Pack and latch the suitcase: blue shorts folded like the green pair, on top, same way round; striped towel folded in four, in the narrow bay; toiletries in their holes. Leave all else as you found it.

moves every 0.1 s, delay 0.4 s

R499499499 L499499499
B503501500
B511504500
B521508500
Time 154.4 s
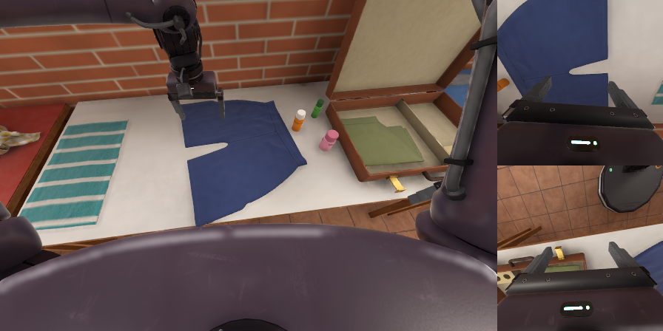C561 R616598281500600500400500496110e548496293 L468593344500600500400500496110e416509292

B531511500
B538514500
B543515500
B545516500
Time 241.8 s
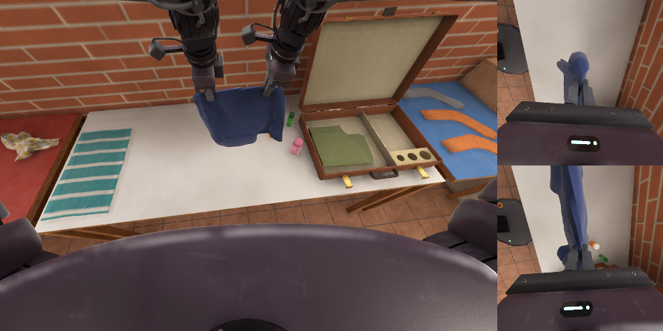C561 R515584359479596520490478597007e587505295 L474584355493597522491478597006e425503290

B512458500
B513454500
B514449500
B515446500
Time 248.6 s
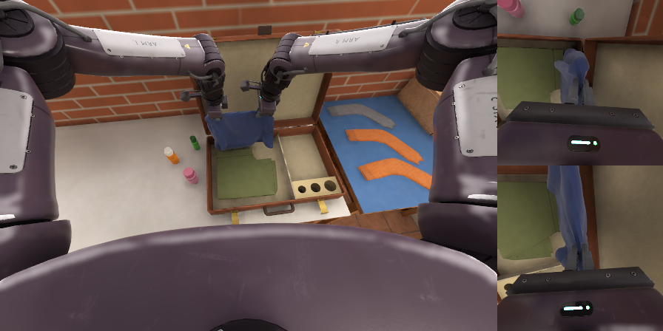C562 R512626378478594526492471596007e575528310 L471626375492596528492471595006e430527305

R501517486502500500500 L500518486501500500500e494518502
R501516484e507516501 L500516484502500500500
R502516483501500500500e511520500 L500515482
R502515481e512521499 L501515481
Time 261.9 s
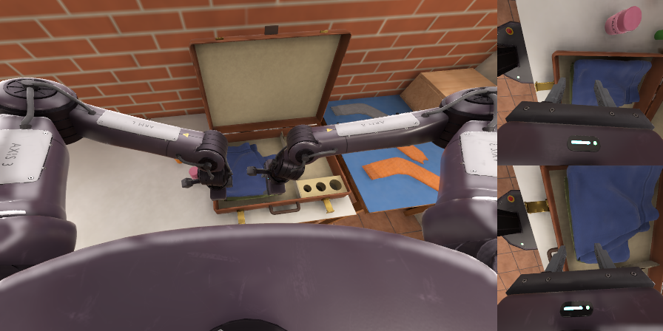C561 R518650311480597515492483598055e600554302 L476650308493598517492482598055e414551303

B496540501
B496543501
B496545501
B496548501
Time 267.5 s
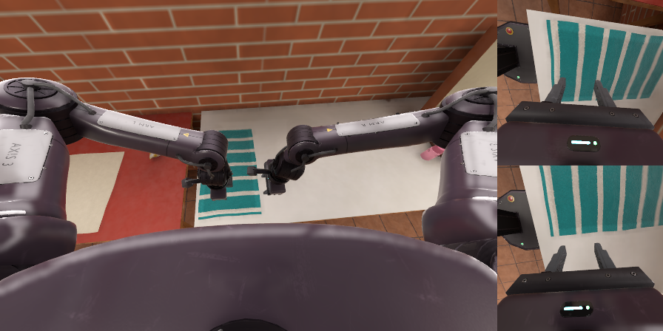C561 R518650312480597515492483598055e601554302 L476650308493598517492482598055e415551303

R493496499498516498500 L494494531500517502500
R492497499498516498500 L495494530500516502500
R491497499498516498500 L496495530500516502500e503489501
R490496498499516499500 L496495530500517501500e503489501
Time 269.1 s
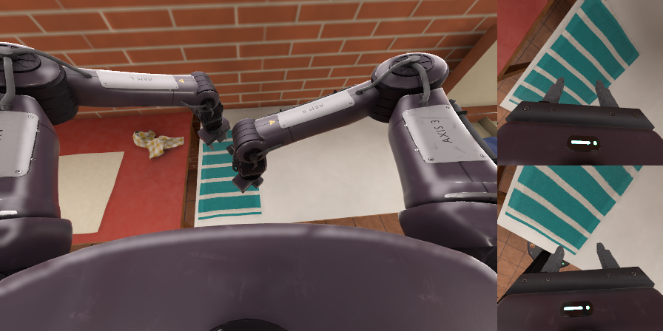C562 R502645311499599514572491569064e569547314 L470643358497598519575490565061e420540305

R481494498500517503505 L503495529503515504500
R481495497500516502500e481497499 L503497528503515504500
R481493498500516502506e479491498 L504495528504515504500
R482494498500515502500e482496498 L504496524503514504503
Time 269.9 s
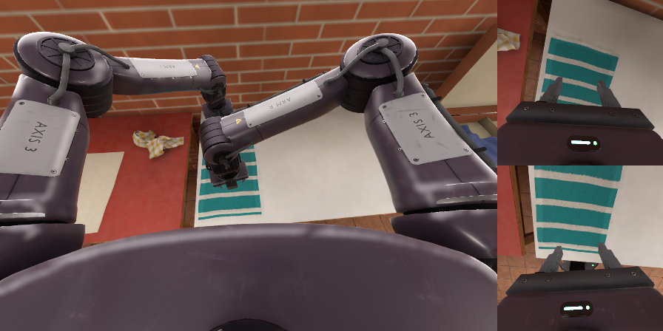C562 R486641309499599514597497524070e552541314 L472640385496596529597497523067e436540308

hold
R501499499
L500499498500500500500
hold
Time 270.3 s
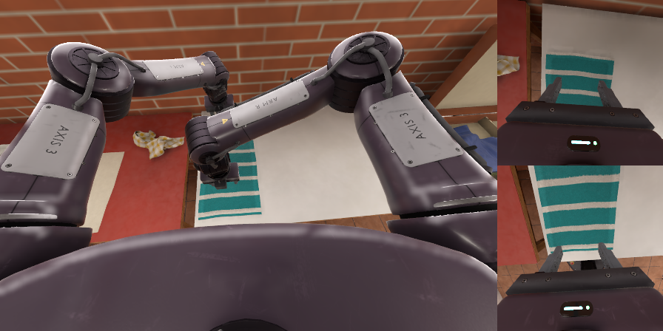C562 R480639309499599514600500510070e546540313 L473639392497595532600500509070e441543309

hold
hold
L500499498
hold
L500499498
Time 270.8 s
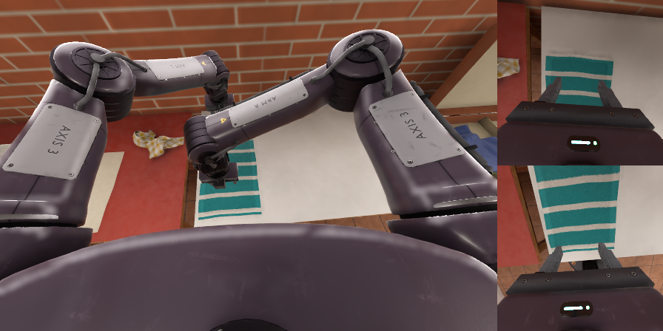C562 R480639309499599514600500508070e546540313 L473639393497595532600500508070e442543309

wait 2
R500501499 L500501498
R500505499e500505500 L500505498e503510500
R501511498e500511500 L500511498e503516500
R501516499e501518500 L500517498e504522500
R501521500e501523500 L501521499e504525501
R501526499e500526500 L501526498e505529501
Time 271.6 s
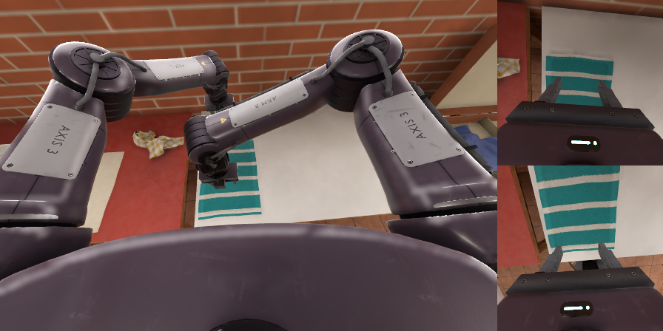C562 R480639309499599514600500508070e546541313 L473639393497595532600500508070e441544309

R501526499e499526500 L500526498e504529501
R500523499e500523500 L500523498e504526501
R500522499e500522500 L500521498e504525500
R501521498e500523500 L501520498e504525500
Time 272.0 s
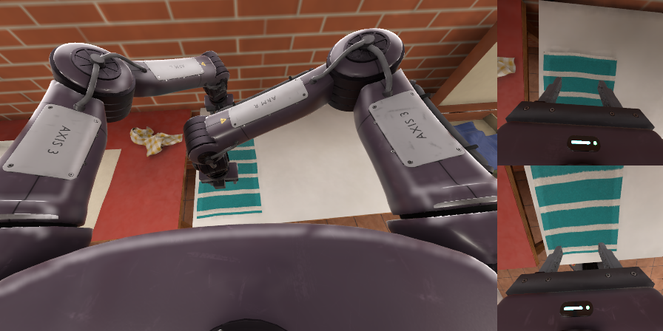C562 R480639309499599514600500508070e546540313 L473639393497595532600500509070e442543310

R501521498e501524500 L501521498e504526500
R501520499e501523500 L500520499e504525500
R501521500e500523500 L500521499e504525500
R500522499e500523500 L500521499e504526500
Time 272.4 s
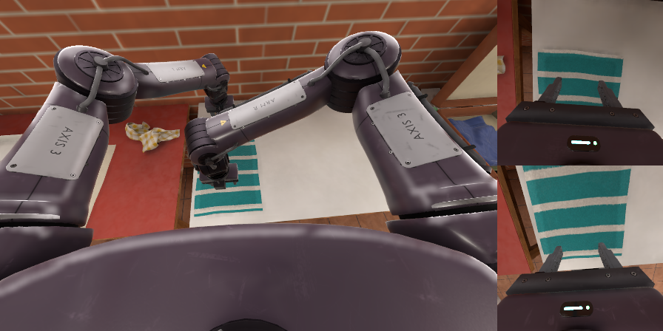C562 R480641309499599514600500508070e546541313 L473641393497595532600500508070e442544309

R500522499e500523500 L501521498e503526500
R501522499e500523500 L500521498e503526500
R501520499e501522500 L500519498e503524500
R501516499e502520500 L500516499e503522500
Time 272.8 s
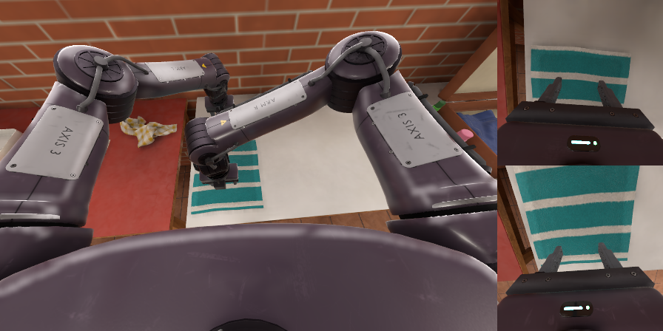C562 R480640309499599514600500508070e546541313 L473641393497595532600500509070e442544310

R500510499e501514500 L500510499e503516500
Re500507500
hold
hold
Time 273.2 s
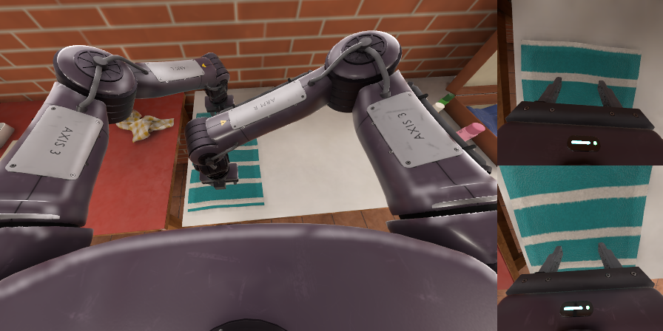C562 R480640309499599514600500508070e546540313 L473640393497595532600500509070e442544310

hold
hold
R502504499 L501504498
R502508499 L500507498
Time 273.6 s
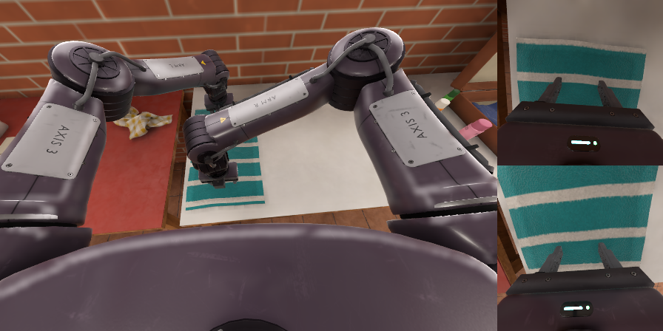C562 R480639309499599514600500508070e546540313 L473639393497595532600500509070e441542309

R502509500 L500509498
R502509500500499500500 L500509498
R502509499 L500508498
R502508499 L501507499
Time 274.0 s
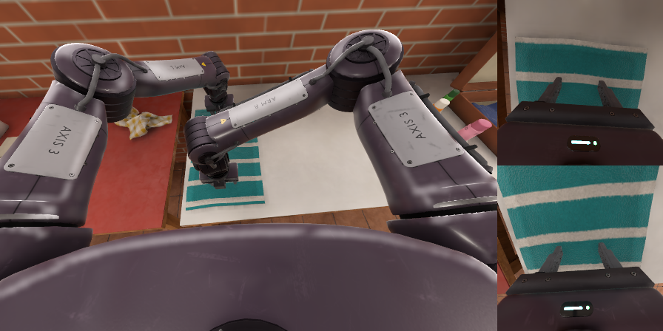C562 R480640309499599514600500508070e546540313 L473640393497595532600500508070e442543310

R501505499
L501501498500500500497
hold
hold
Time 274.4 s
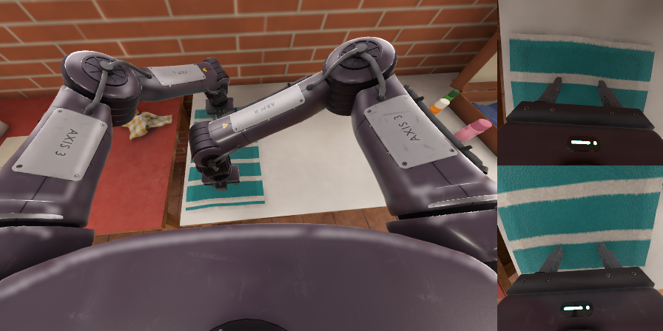C562 R481644309499599514600500509070e546542313 L473644393497595532600500509070e442546310

L500500498500500500496
hold
L500500499500500500503
hold
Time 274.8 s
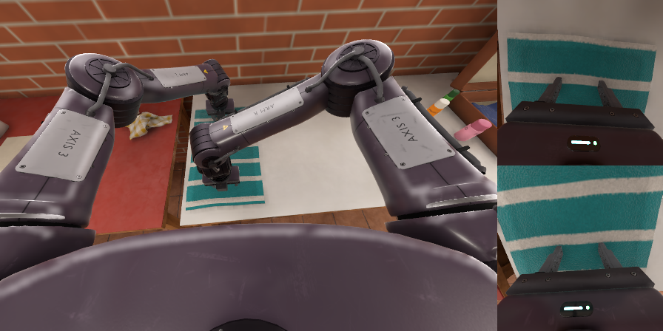C562 R481645309499599514600500509070e546543314 L473645393497595532600500509069e443547310

hold
L500501498
R501501499
L500501498
R501501499 L500502498
R500501499500500500492 L500502498500500500493
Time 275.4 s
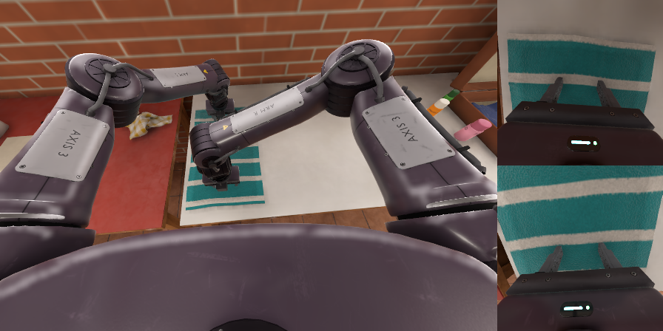C561 R481645309499599514600500509070e546543314 L473645393497595532600500509069e443547310

R500502499
L500503499
hold
hold
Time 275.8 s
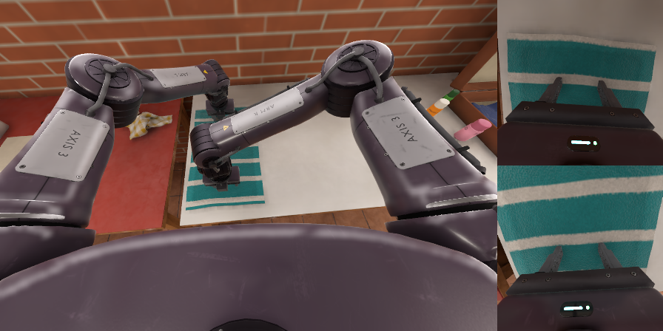C561 R481646309499599514600500509070e546544314 L473645393497594533600500509069e442547310

R501502499
R501502499500500500494 L499502498500500500493
hold
hold
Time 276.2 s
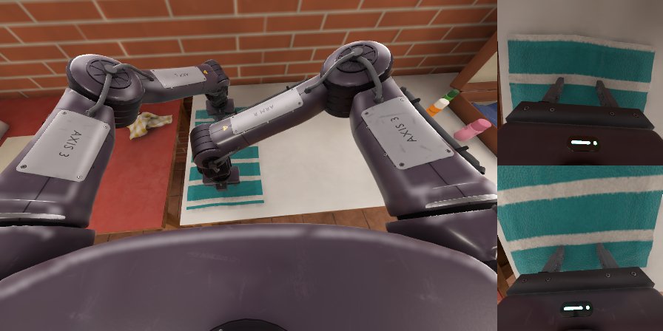C561 R481646310499599514600500509062e546544314 L473645393497594533600500509062e443547310

hold
R501501499500500500493 L500503498499500501494
hold
L500503498500500500500
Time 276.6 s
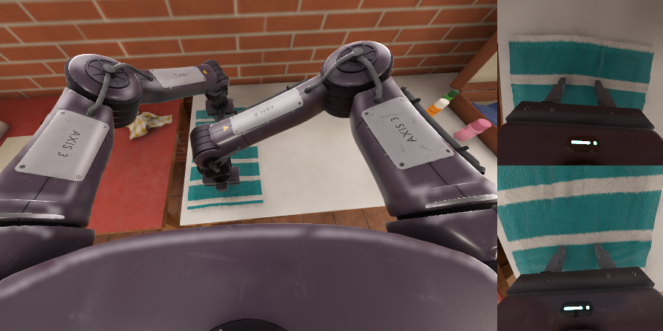C561 R481646310499599514600500509056e546544314 L473645393498594533600500508056e442547310

R500502499
R500502499500500500494 L500503498500500500493
hold
R501502500500500500493 L500503499499500500493
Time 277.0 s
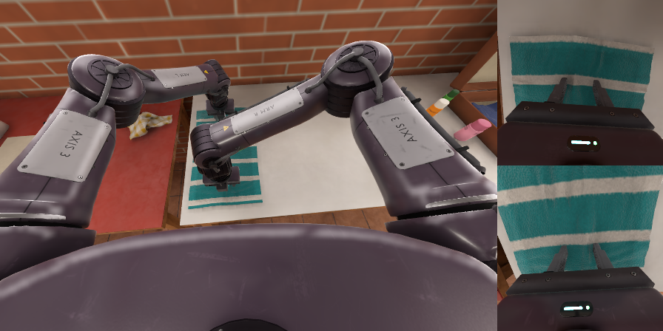C561 R481646310498599514600500509050e546544314 L473645393497594533600500508050e443547310

hold
R501502499500500500493 L499503498500500500494
hold
R500502499500500499493 L499503499500500501492
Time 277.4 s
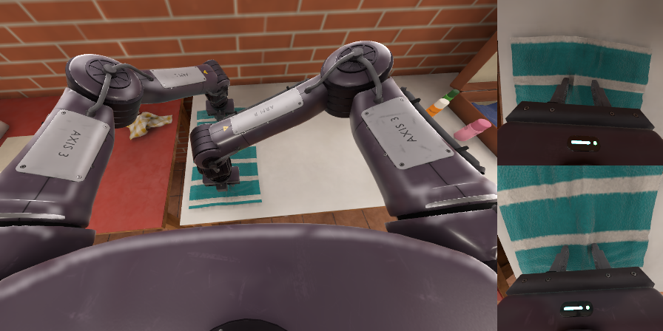C561 R481646310498599514600500509038e546544314 L473645393498594533600500508037e442547310

hold
R501502499500500500493 L500503498500500500493
hold
R501501499500500500492 L500503498499500500492
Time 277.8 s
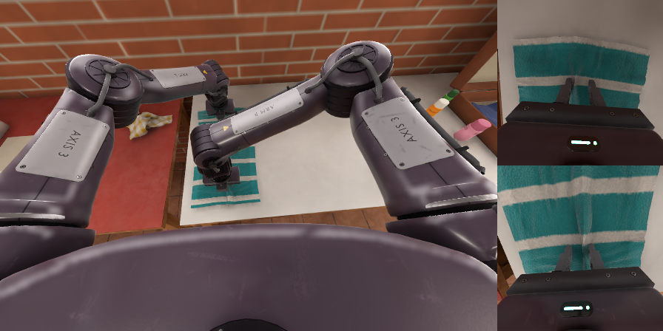C561 R481646310499599514600500509024e545544314 L473645393497594533600500508024e443547310

hold
R500502499500500500493 L502503499500500500495
R500502499500500500493
hold
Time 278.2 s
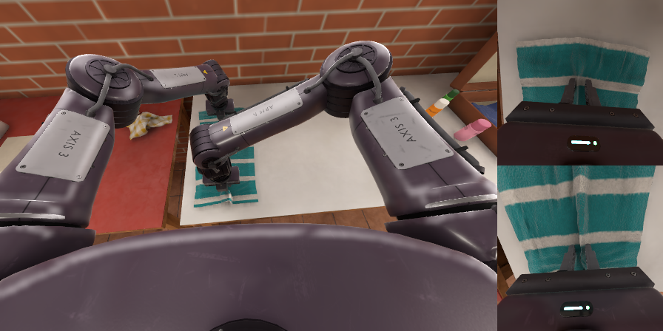C561 R481646310499599514600500509014e546544314 L473645393497594533600500509013e442547310

L501502498
hold
L501503499
hold
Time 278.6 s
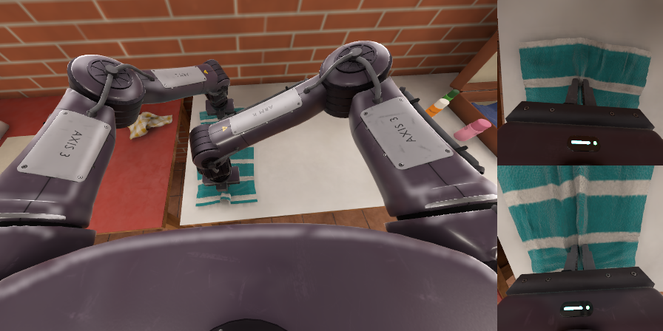C561 R481646310499599515600500508009e545544314 L472645393497595532600500509008e443547310

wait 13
L501502499
hold
hold
L501503499
hold
hold
hold
hold
hold
hold
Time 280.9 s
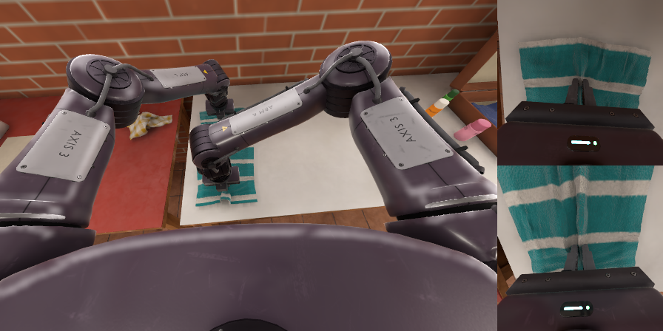C561 R481646310499599515600500508009e545544314 L472645393497595532600500509008e443547310

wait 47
L501501499
R501495498 L501495499
R501486498499499500500 L501488499
R501476498 L501477500
R500469498 L501469499
R501468498500499500500e505472497 L500467499
R501469498e501462493 L500469499500499500500
R502471499499498500500e501464491 L500471500500497500500
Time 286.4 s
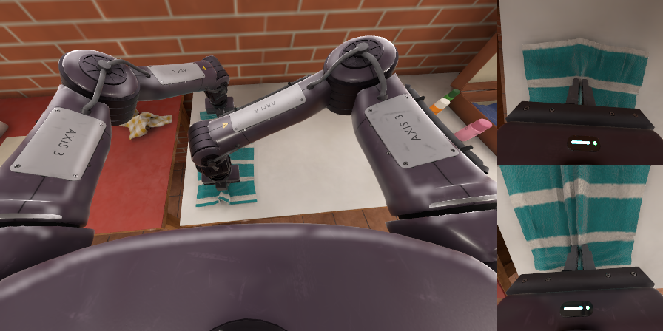C562 R481642309499599514600500509008e546542313 L473642393497595532600500509006e442545309

R504472500499496500500e507474493 L500472500500496499500
R510472501500494499500 L501472501500495499500
R516472503500493499500 L501471501499493499500
R522473505500493499500e526480493 L501472501499492499500
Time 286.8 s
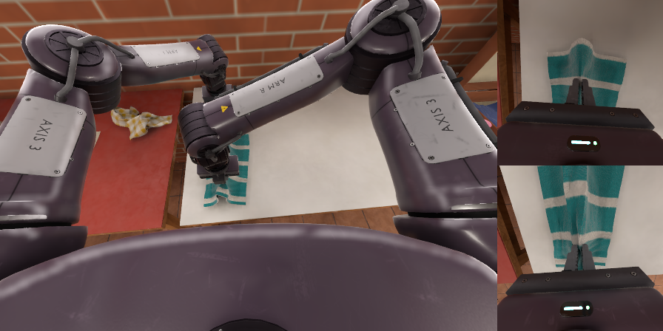C562 R481628309499599514599500510008e548530312 L473628393497595532600500510006e440537309

R526475506500493499500e527473488 L502474502500492499500
R528479506500493498500e527477488 L502479501499493499500
R528483507500492498500e528486491 L501482501499493498500
R527490508500491498500 L501490500500492498500
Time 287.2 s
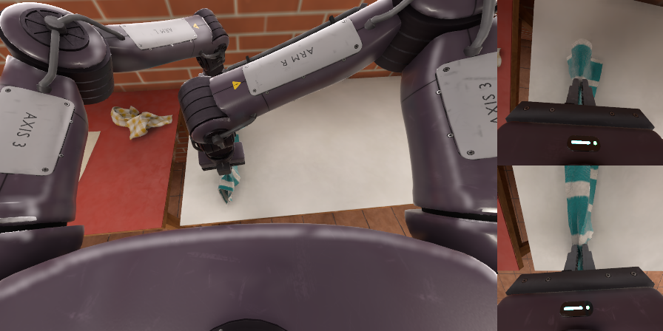C562 R488614311498599514598499521008e557517308 L473614394496595531598498520006e442531308

R526495509500491498500 L501494499500490498500
R526497509500490498500 L501497497500490498500
R527497510501489498500 L501497496500490498500
R528497511501489498500 L501497495500489498500
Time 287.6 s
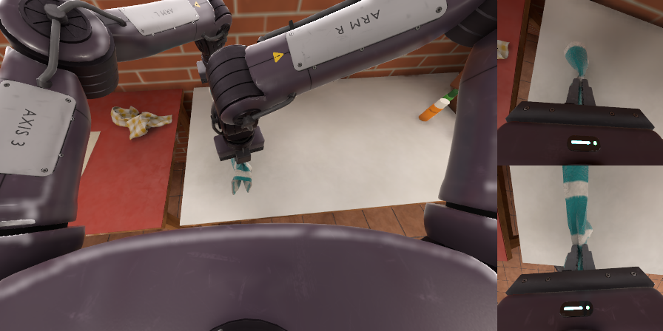C561 R498607314499599514595497531008e565510304 L473607395495596529595496529006e444529308

R529497512501490498500 L501497495500489498500
R529497513500490497500e522498490 L501498495500489498500
R529498514500489497500e520498490 L502498494500489497500
R529498515501489498500e522504491 L502498493500490497500
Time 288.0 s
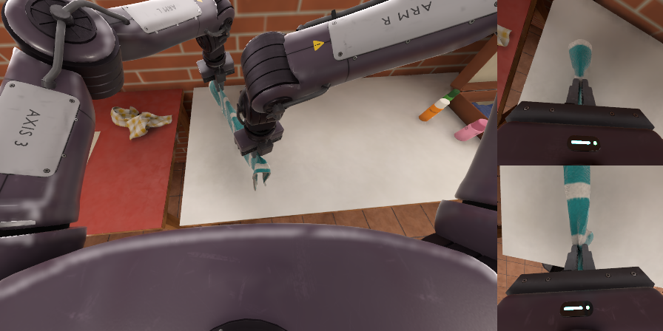C562 R510606319499599515589494545008e577509301 L474606394494596528590493544006e446529307

R529498515501489498500e523508492 L501498494500490498500
R529498515501490497500 L502498494500489498500
R529498516501490497500 L503498494500489498500
R527499516501489498500 L502499494500490498500
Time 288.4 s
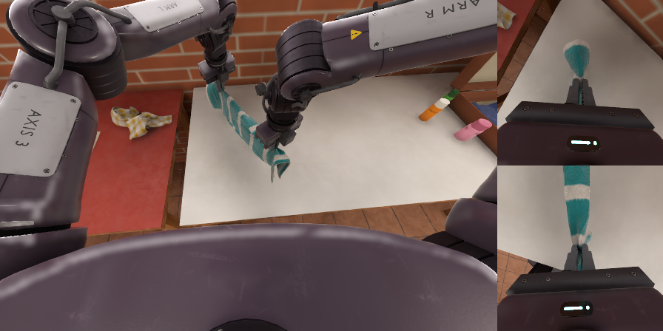C562 R524605326500599515579491561008e590509295 L475605392493596526580490560006e446530308

R526499516501489498500 L502499494500490498495
R526499516501490498500 L503499495501490497500
R526500516501491498500 L505500496501490497500
R525501516502491498500 L506501495501491498500
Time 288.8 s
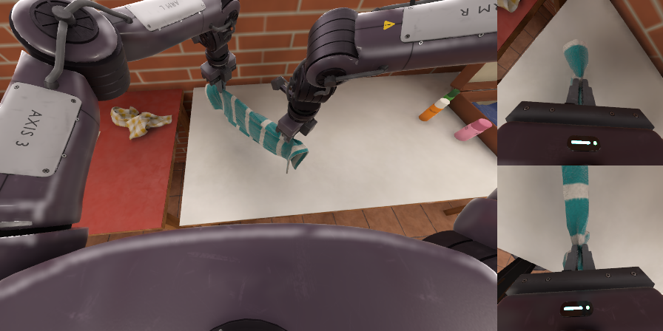C562 R537605334500599516568488572008e599511291 L476605391491596525569488572006e447530308

R525501517502491497500 L508502495502491498500e507500500
R524502518502491497500 L509502496502491498500e510500500
R523502519502491498500e508511500 L510502496502491498500e512502500
R521503517502492498500 L510503496501492498500
